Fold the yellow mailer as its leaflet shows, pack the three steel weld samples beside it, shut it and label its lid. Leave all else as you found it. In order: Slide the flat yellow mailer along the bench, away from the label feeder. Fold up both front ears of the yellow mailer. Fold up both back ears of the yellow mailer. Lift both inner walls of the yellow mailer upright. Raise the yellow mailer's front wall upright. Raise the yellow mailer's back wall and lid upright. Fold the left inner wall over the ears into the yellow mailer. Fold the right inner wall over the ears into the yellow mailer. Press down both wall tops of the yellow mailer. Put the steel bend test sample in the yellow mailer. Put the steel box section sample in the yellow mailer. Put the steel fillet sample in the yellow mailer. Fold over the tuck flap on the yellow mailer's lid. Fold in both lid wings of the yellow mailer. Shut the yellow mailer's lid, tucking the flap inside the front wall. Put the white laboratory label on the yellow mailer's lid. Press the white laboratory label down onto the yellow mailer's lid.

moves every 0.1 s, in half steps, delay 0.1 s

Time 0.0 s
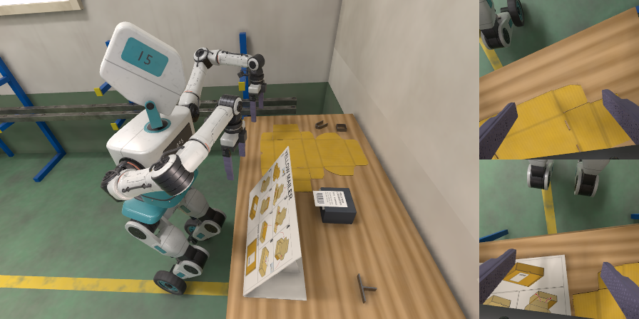C540 R485660428500600500532500595128e450605364 L511666533500600500532500595128e446602572

hold
L499496512507496496500
L499488535519490490500
L499476562533482484500
L497466584545476476500
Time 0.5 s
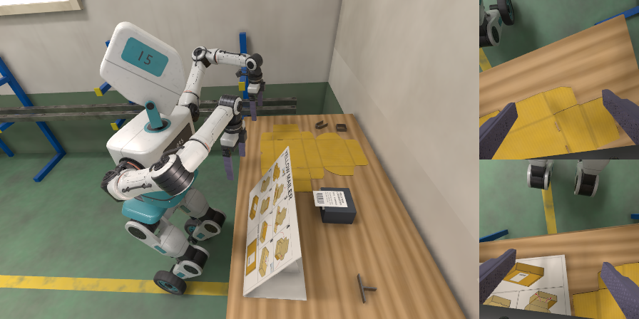C540 R485660428500600500532500595128e450605364 L511664539505599510527489596128e444601571

L495460596552472474500
L494456599554470472500
L494456599554470472500e476474482
L492454597554472472500e488486489
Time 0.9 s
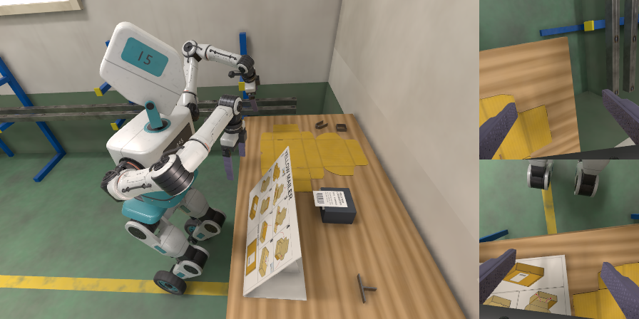C540 R485660428500600500532500595128e450605364 L510655559517585549501450587128e435592566

L492454597554472472500e499494496
L490450597554470472500e507488489
L489450594554470472500
L487450592554470472500
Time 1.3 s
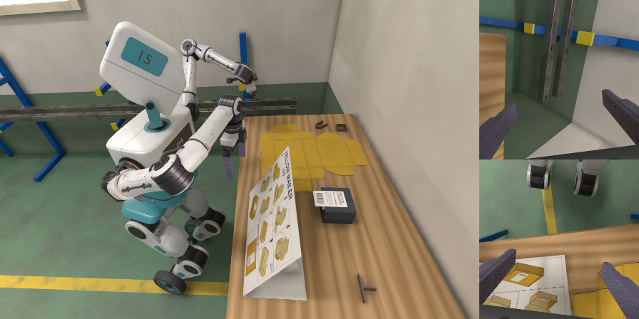C540 R485660428500600500531500595128e450605364 L508645581517555582471423557128e434589564

L490458574545476478500
L492472548530486487500
L494486523516492494500
hold
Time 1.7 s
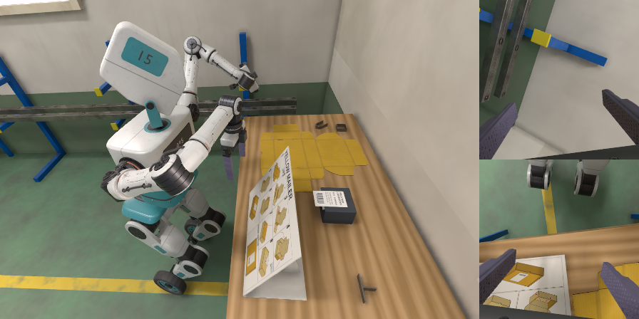C540 R485660428500600500532500595128e450605364 L505637594510527596453416528128e438586560

hold
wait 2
L502500500
hold
L502496500500502498500
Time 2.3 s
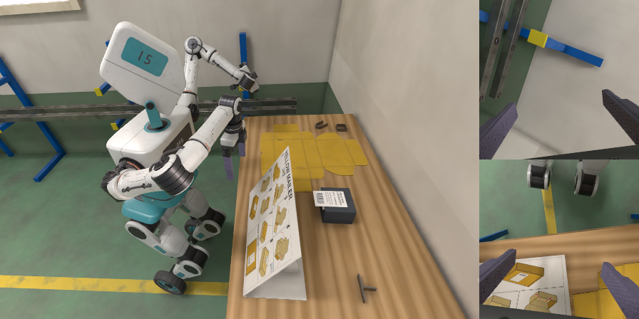C540 R485660428500600500532500595128e450605364 L505636595509526596452416527128e439585560

L505490503502504499500
L507486506504506499500e490506508
L509480506505506497500e486512513
L511476507507508498500e484512515
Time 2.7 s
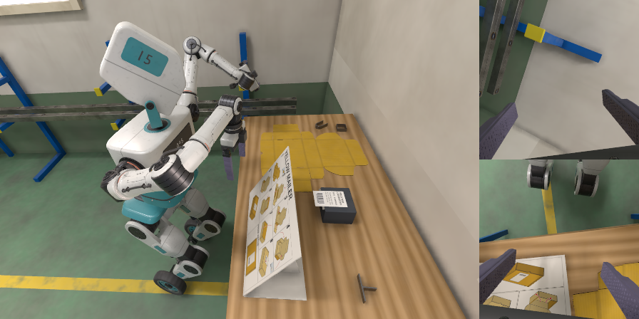C540 R485660428500600500532500595128e450605364 L507634595512524596452416527128e438586560

L513470507509510496500e484512515
L515466508511512497500e481514518
L514460510512512495500e479516519
L515454508514512495500e478520521
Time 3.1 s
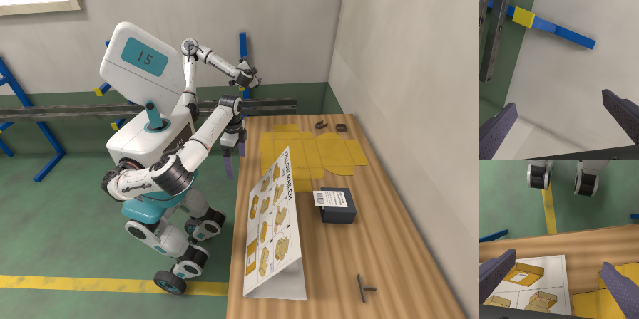C540 R485660428500600500531500595128e450605364 L509627597520517597452416525128e434589564

L513448507516512494500e478524521
L511442507518512492500e476526523
L509434504521512491500e475530525
L506430501523512491500e475534525
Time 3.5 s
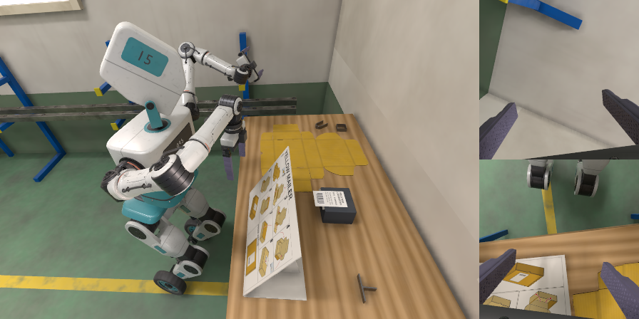C540 R485660428500600500532500595128e450605364 L512615599530504595450416519128e429594568

L502428499527512492500e477538525
L506426491528512495500e482542529
L521436481532516504500e496544526
L543454468535518517500e506544526
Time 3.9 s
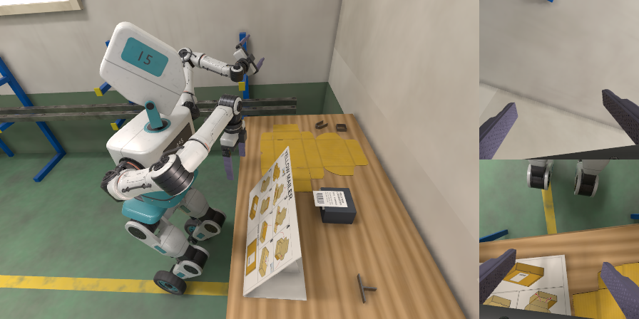C540 R485660428500600500532500595128e450605364 L514600598538484591448415507128e424602574

L563478454538520530500e519540521
L576496443538522538500e527536517
L585510433541524543500e529534516
L588518421546526547500e532532512
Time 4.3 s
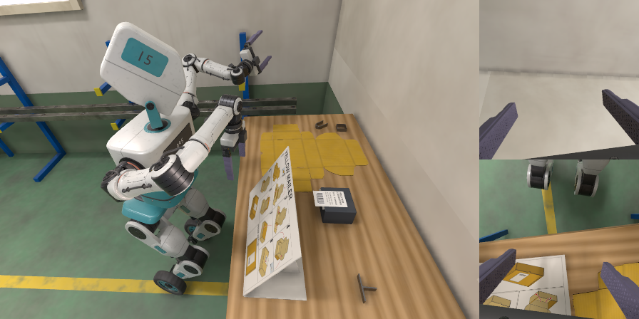C540 R485660428500600500532500595128e450605364 L528596587557472577470405489128e428611579

L588526413550526546500e532532510
L584528404555526543500e535534509
L578530394560526540500e538536505
L570532386563526536500e536536505
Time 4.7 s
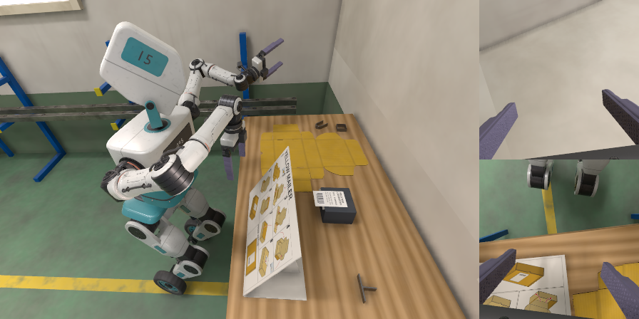C540 R485660428500600500532500595128e450605364 L546601568579470553496411455128e436618581

L561534379568526532500e536538503
L553534371572528524500e534538502
L542534364574528519500e535540501
L532532357578530511500e536540495
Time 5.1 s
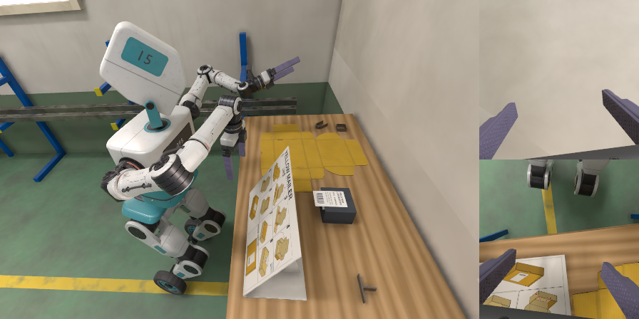C540 R485660428500600500531500595128e450605364 L559608541593469521501445417128e444627582

L521528344580534504500e534544496
L507520333574542492500e537548493
L494504336562548485500
L482490349548550483500
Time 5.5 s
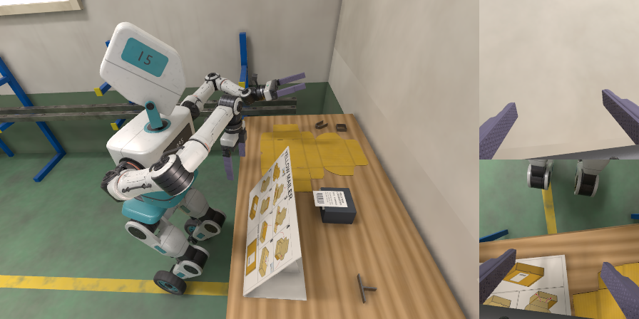C540 R485660428500600500532500595128e450605364 L563613507592468478476498403128e453638581

L469484360537552483500e534528488
Re500496500 L456486365535554482500e535516484
Re500498502 L444494368538552481500e538508481
L430498369541554477500e542504480
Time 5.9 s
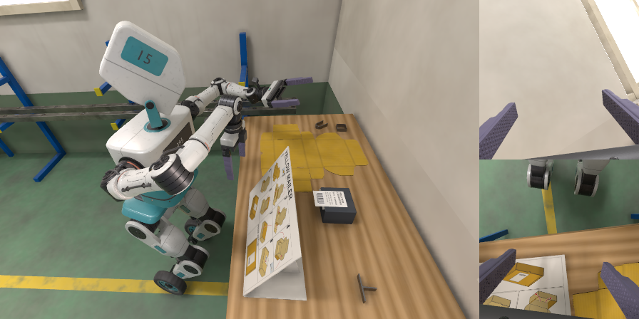C540 R485660428500600500532500595128e450605364 L555610477572469438445530422128e461645578

L423508382541552477500
L419520395543548476500
Re498500500 L416530409546548474500e540486473
L414540425546546474500e537476474
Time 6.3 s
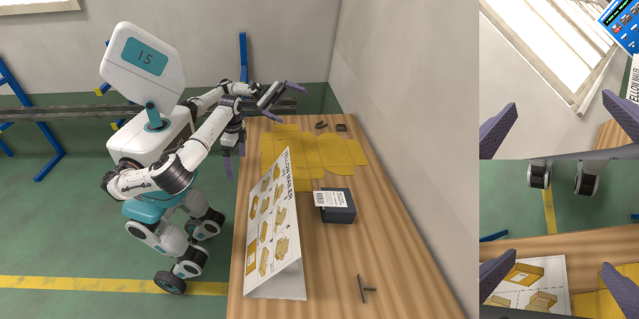C540 R485660428500600500532500595128e449604364 L538613452538484409431561461128e470645573

Re502504500 L416546442548544473500e534472473
L422556458550540471500e532470473
L432558475550538473500e527468476
L440560491550536473500e525460473
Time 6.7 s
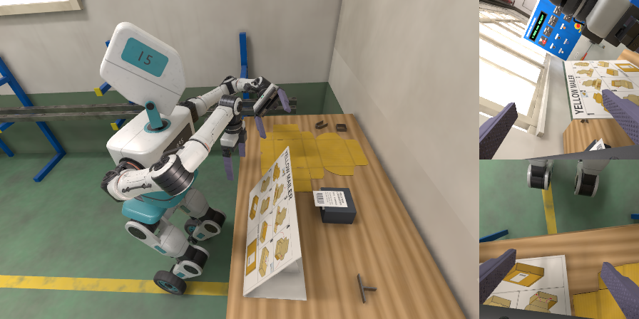C540 R485660428500600500532500595128e450605364 L521623440507515401441581508128e477639567

L449560508550534473500e518454476
L459558523550530475500e514454477
L468554535551526478500e512454476
L478548546550524480500e508450477
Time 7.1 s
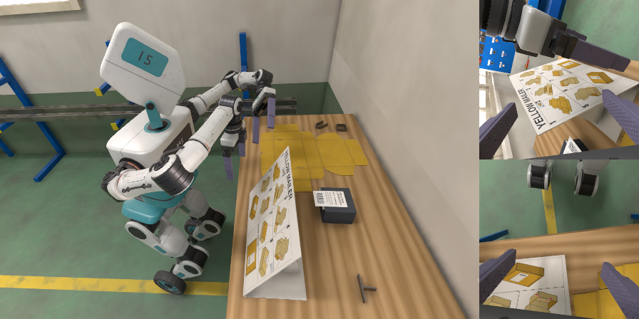C540 R485660428500600500532500595128e449605364 L511636443491551414464579550128e482630562

L486538554548522481500e506452477
L493530562546518481500e501456480
L498522565546514483500e498458483
L499514568543512486500e494454482
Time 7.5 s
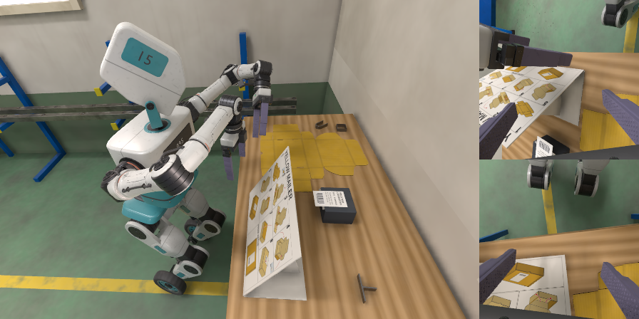C540 R485660428500600500532500595128e449605364 L508644455489579440485559579128e483620558

L501506568542510488500e492454483
L503498569540508489500e491460485
L504492567535506490500e491464487
L502488565533504492500e488468491
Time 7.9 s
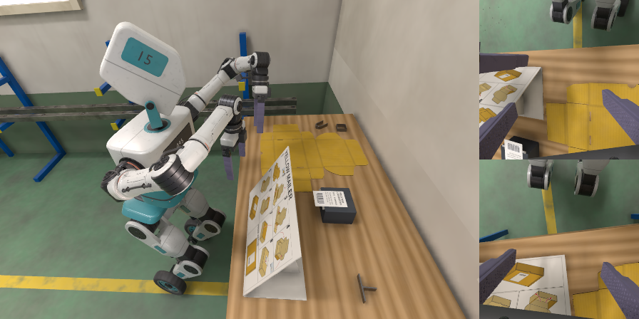C540 R485660428500600500531500595128e449605364 L509644470493594466495533594128e481611554

L502486558529502493500e488470491
L501484552526502494500e488472491
L500484548524502496500e490476491
L498484541519500497500e491480494
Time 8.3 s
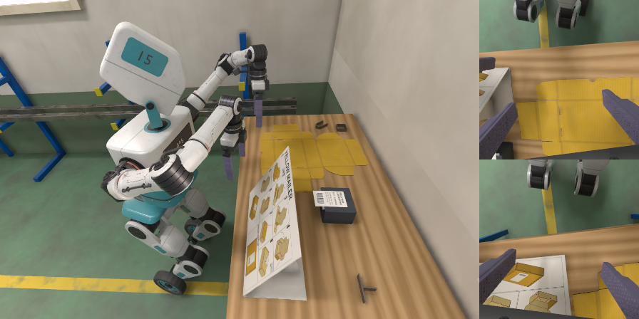C540 R485660428500600500532500595128e450605364 L509641483498599487498513599128e478605553

L498484532517500496500e491484494
L499488527513500497500e493488494
L499492520509500498500e495490497
L499494512506500500500
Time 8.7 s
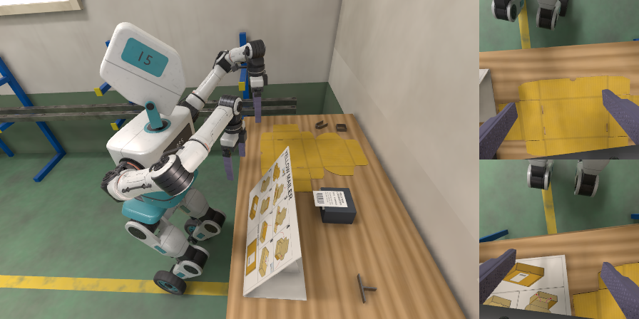C540 R485660428500600500532500595128e449605364 L509638490500600498498502600128e476601552

L499496504
hold
hold
hold
B500500498
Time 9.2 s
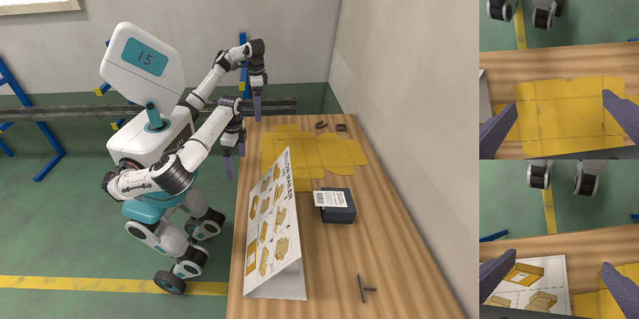C540 R485660428500600500532500595128e449605364 L508638491500600500498500600128e476600551

B500500493
B500500486
L500500500 B500500478
B500500471
